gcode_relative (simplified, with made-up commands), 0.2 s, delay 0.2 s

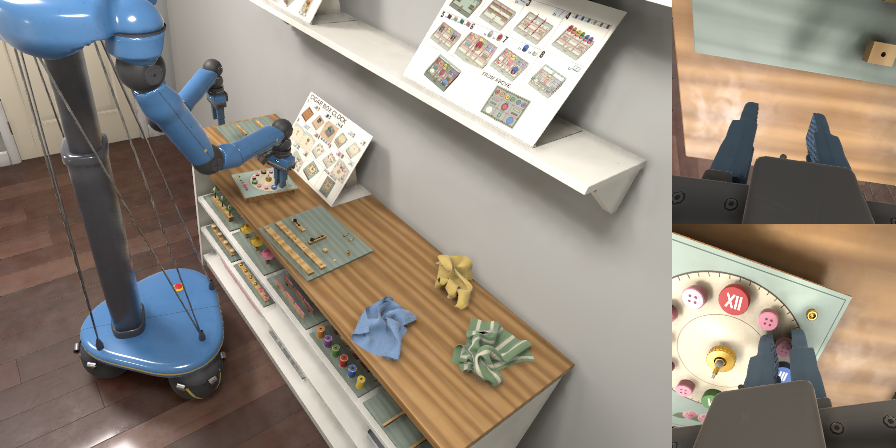R 502 36 845, 0 0 -100, 62 -79 0, 15. L 336 472 904, 6 4 -100, 25 -97 -3, 44. Base. Camera 117 -1449 1862, 31 73 -61, 94 -32 10

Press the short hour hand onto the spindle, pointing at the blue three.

T1 G91 G1 X0.1 Y0.1 Z0.9 A0.0 B0.0 C0.3 S29.7
